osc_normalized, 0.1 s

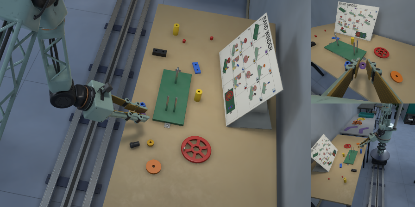R 676 378 100, 81 -14 -58, -17 -99 0, 26. Base. Camera 336 -405 1331, 27 53 -80, 93 -37 7

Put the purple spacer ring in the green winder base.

[0.093, 0.067, 0.038, -0.001, -0.001, -0.036, 1.00, 0.000, 0.000, 0.000]
